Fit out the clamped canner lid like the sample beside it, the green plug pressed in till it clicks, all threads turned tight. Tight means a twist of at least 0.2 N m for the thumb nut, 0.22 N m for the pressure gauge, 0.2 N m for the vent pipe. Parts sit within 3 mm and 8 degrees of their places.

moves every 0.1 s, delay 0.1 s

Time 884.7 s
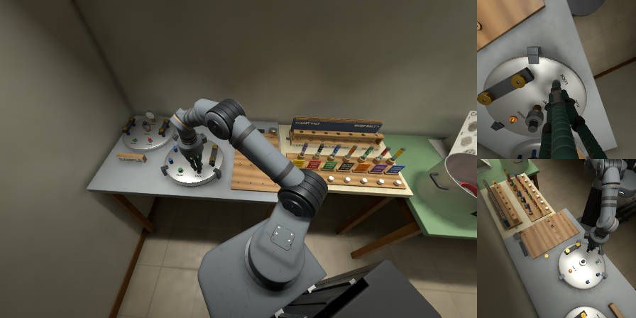C552 R449691384500600504518504402015e491590349 E472551

R500507500
R500507500
hold
hold
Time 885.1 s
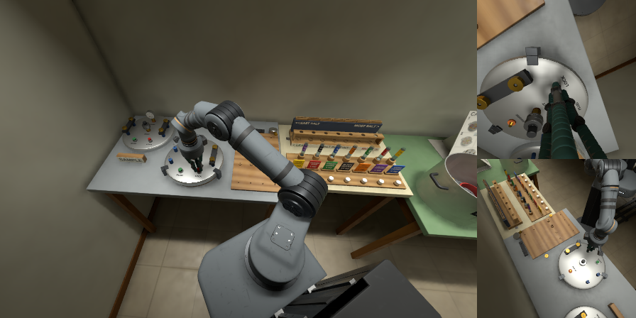C552 R449694383499600504518504402015e490591350 E472551

R500500500
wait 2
R500502500
R500503500
hold
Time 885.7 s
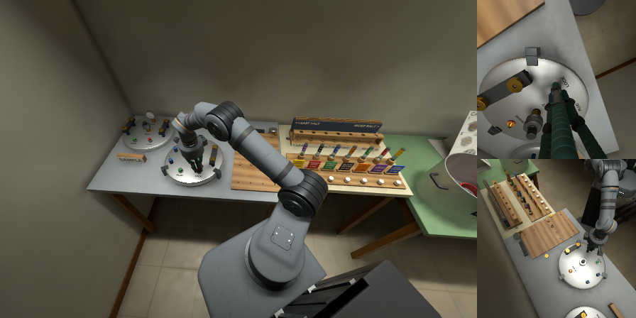C552 R449695383500600504518504402015e490592350 E472551

hold
R499500500500499500511
hold
R500500500500500500500
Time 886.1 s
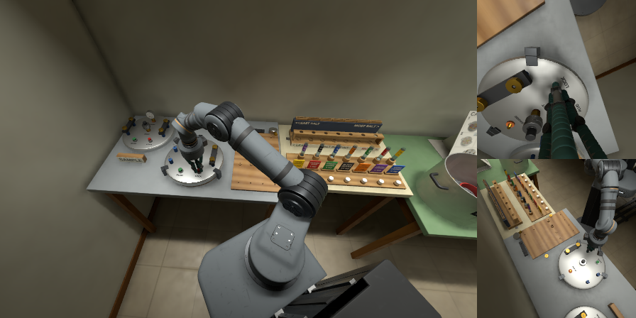C552 R449695383499600504518504402019e490592350 E472551

hold
hold
hold
R501489501
R504478503501501500506
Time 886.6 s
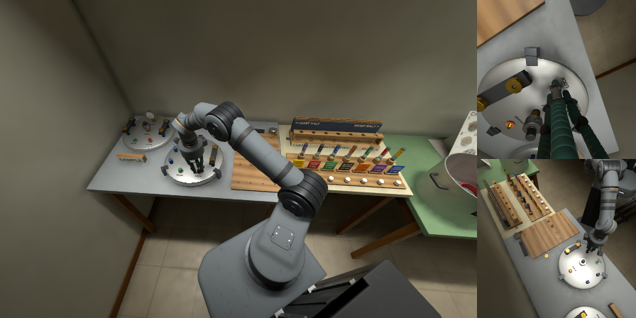C552 R449695383500600503518503402027e491591349 E472551

R514473510503502499500
R526475518505503499512
R535480527505504499500
R541486531505504499506
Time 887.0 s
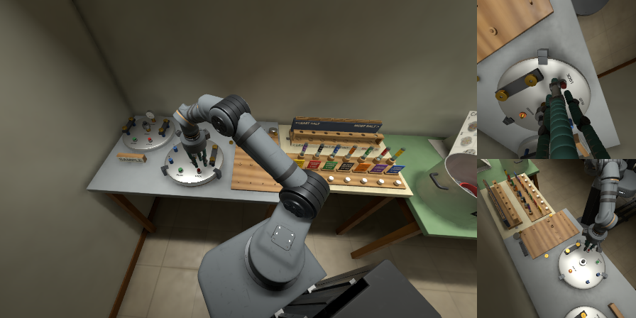C552 R457684389500600509515509402039e498583349 E472551

R543492533505504499500e528495505
R543495533506503499507e527500505
R542496533506503499500
R542498533507504499507
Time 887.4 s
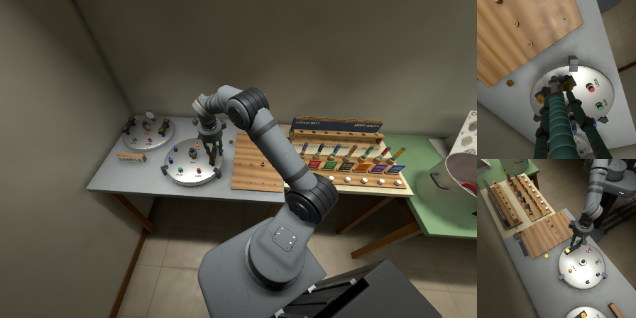C552 R475680403502599517510517402049e510582351 E472551

R543501533506504499500
R543501533506504499508
R543501534507504500500
R542502533507504500508
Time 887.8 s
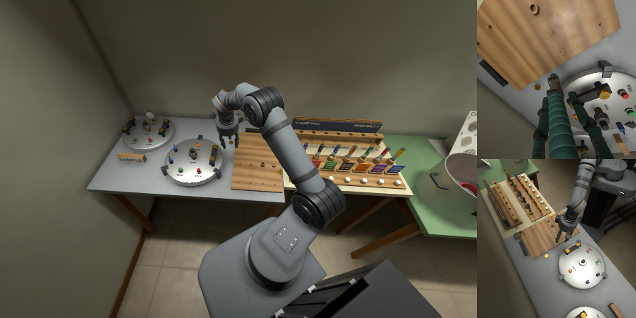C552 R493680417504597525504525403060e520583354 E472551

R542503533507503500500
R542504533507503500507
R543504533507504500500
R543505534507504500507
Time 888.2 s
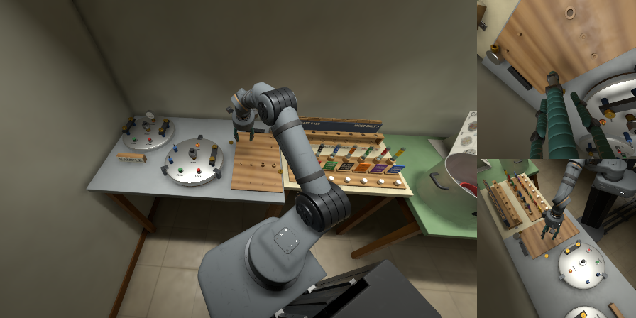C552 R509681430505594533500533406069e527585357 E472551

R542506534506503500500e522517512
R542507533506503500503
R542507533507504500500
R541508533507504500500
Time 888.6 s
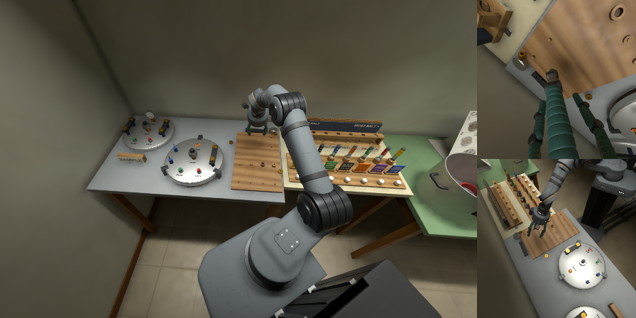C552 R528684444507591541495541409077e537591363 E472551

R540509533507503500500
R539510533507503500500
R535511529506503501500
R528512525506502501500
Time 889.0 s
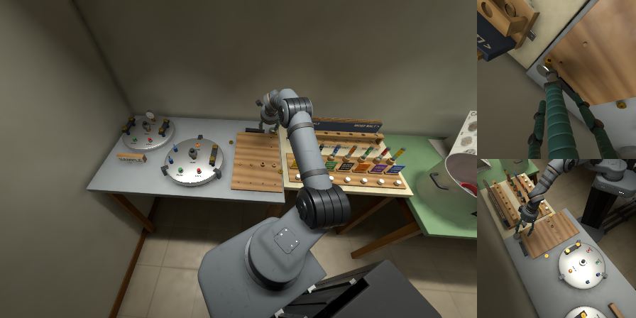C552 R547688460509587549490550414077e547602370 E472551

R518513519
R509512513503501500500
R502508507
R501504503
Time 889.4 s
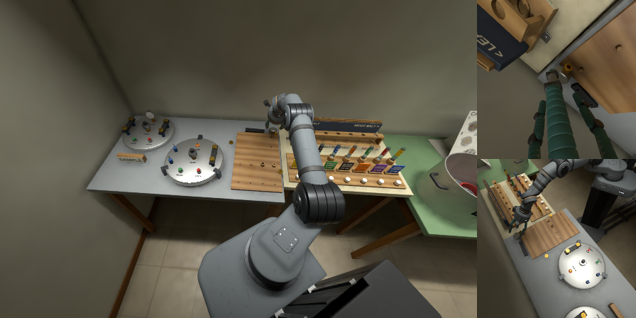C552 R555694467509584553488554417077e549608373 E472551

hold
hold
hold
R500507502502499500500
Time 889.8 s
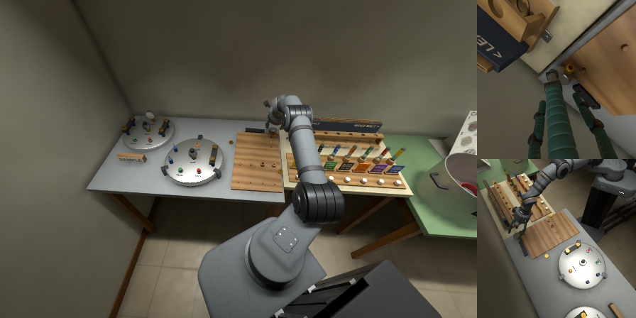C552 R555694467510584554488554417077e549608374 E472551

R502515504504498500500
R503518507
R502517510
R500516512
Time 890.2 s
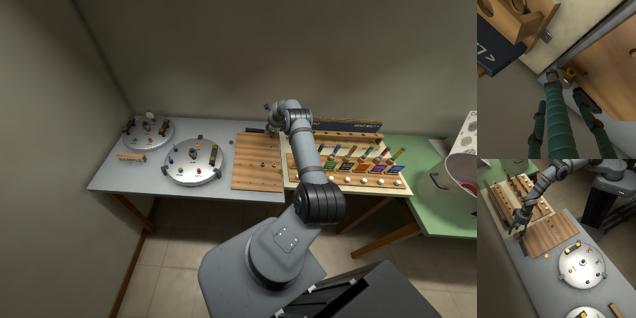C552 R556699469509582556489557419077e550613374 E472551

R501515510
R502511508
R502507505
R500504503
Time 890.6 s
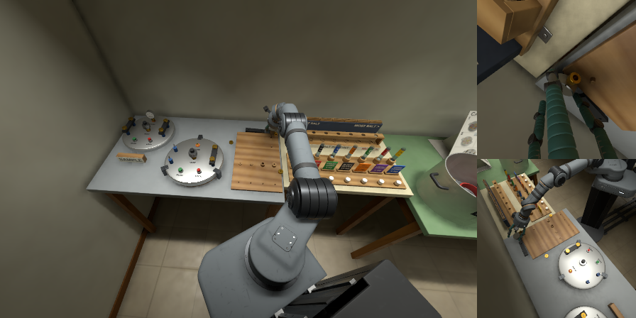C552 R556706473509582556489557419077e549621378 E472551

hold
hold
R501499500500500499490
hold
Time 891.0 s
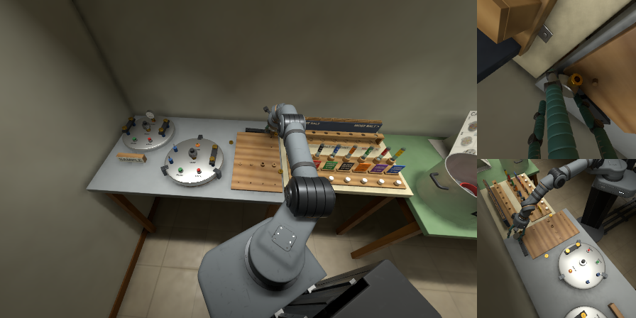C552 R556706474509582557489557419077e549621378 E472551

R499500500500500500500
hold
hold
R501500500500500500489
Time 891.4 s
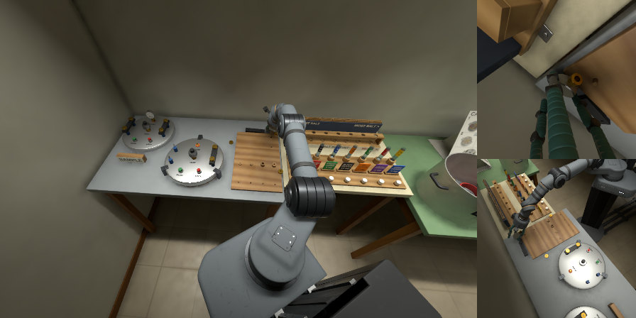C552 R556706474509582557489557419067e549621378 E472551

hold
R500500500
hold
hold
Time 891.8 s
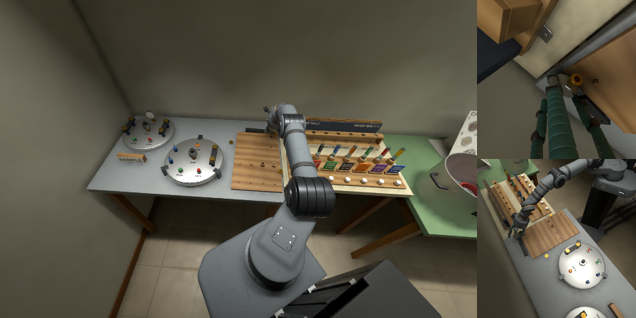C552 R556706474509582557489557419065e549621378 E472551

hold
hold
hold
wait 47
R500490499500498500500
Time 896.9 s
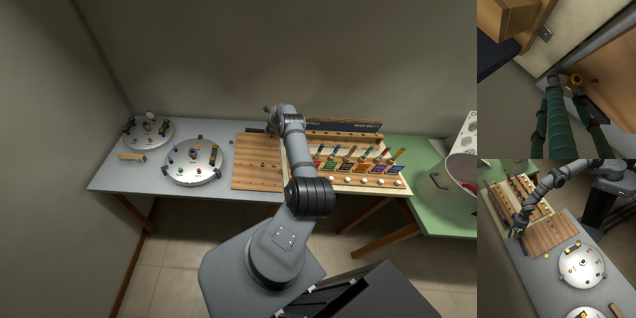C552 R556706474509582557489557419065e549621378 E472551

R498480497498495500500
R493476487495486500500
R484481475492475500500e516481488
R477485464491466501500e520486483
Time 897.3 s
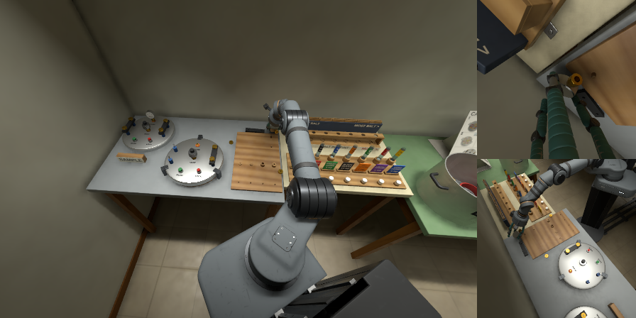C552 R554699470502584553502553416065e552613375 E472551

R472488457491460503500e521491484
R469491453493456505500e521495486
R468492453496454508500e520500492
R468495451499453510500e519508495
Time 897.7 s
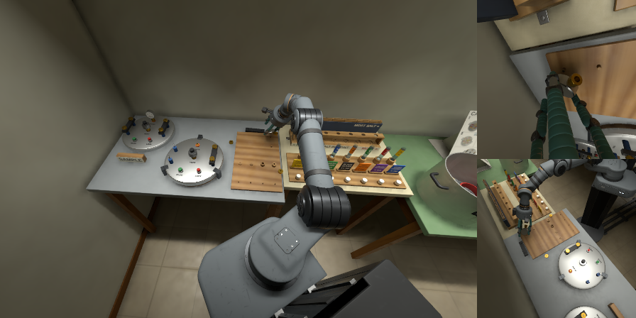C552 R542694452472589537549546426065e560610369 E472551

R468496451502454512500
R469499451505456514500
R470503452506459515500
R474505458507465515500
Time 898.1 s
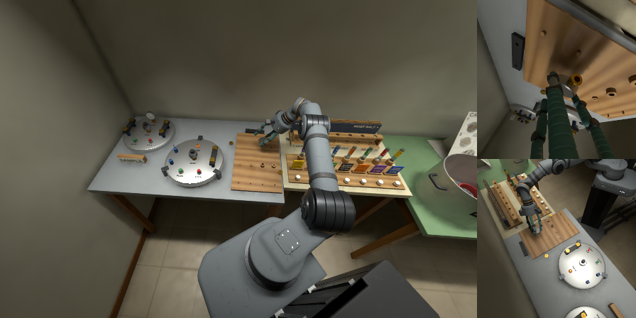C552 R529694432441580512575560471065e566617368 E472551

R478509465507470514500
R486513477505480510500
R493515490503490505500
R498511497501496502500
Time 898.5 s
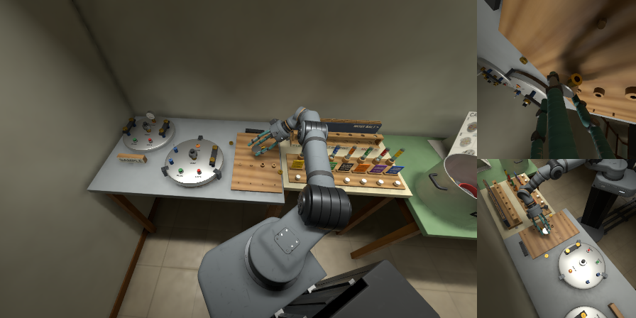C552 R521698420427568494568573504065e566626371 E472551

R500505499
hold
R500500499500500500500
R500500499
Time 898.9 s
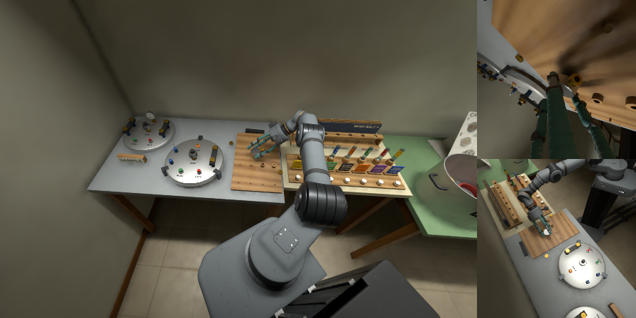C552 R521701420427567493567574506065e566627371 E472551

hold
hold
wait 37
R500505501500500501500
R500509501499500503500
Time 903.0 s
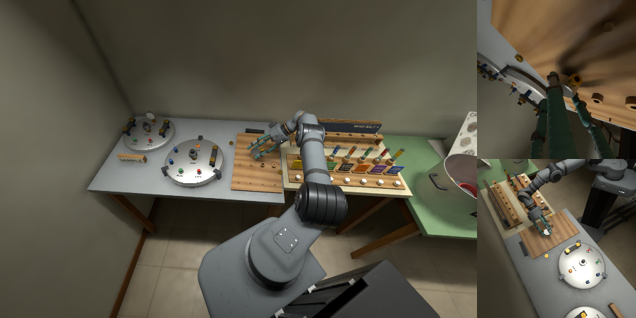C552 R521701419426567493567574506065e566628372 E472551

R500510501
R500508501
R500506500
R501505500
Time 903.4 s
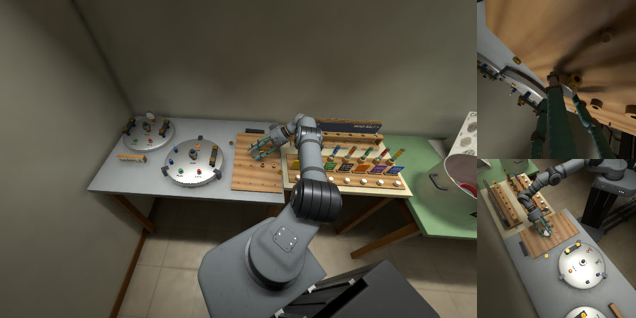C552 R521705420425565492565576506065e565633373 E472551

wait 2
R500502500
hold
R500501500
R500500500500500500513
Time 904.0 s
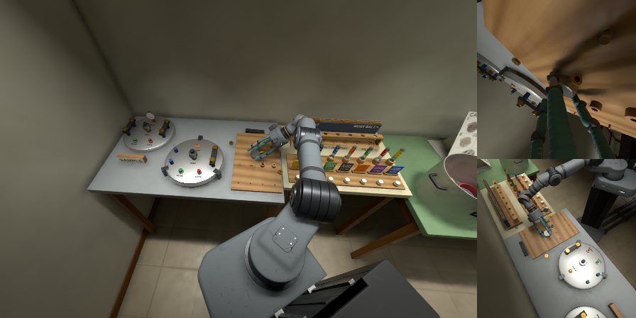C552 R521705420424565493565576506065e565633373 E472551

hold
hold
hold
hold
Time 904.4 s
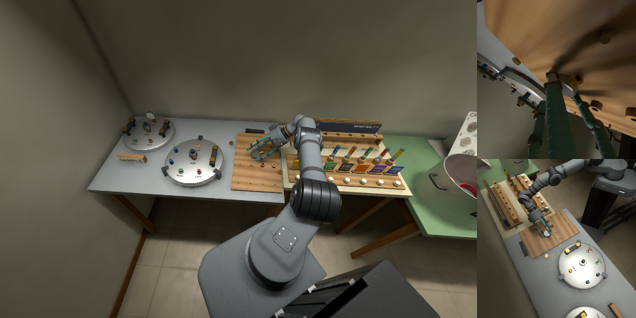C552 R521705420424565493565576506077e566633373 E472551

hold
R508492501
R516482501
R520476502499501499497
R517477504498504498488
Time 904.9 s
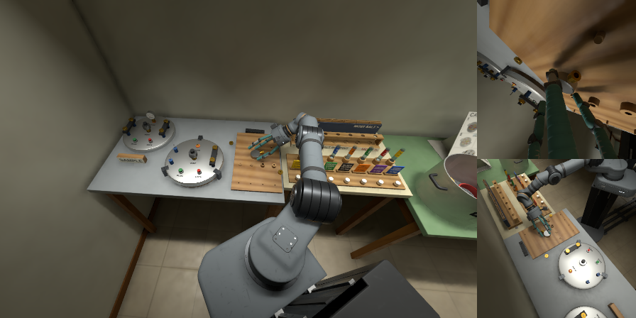C552 R525700420425565493565576506077e568628372 E472551

R507481513495511493500
R498486523492519489482e492473495
R491491532490527486500
R489497537490532485476
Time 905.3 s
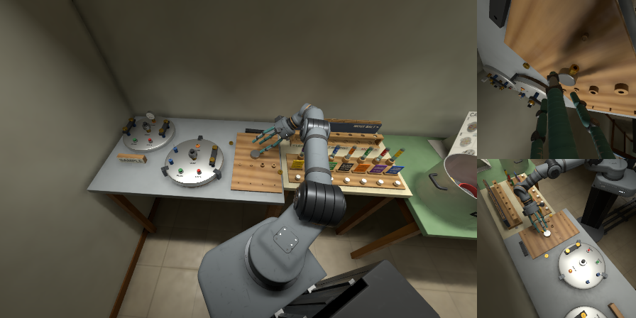C552 R528694426430572500571569490062e568621371 E472551

R486500539492534486500
R487502539494535487478e470484500
R487503538496536488500e467488501
R487505538498537489481
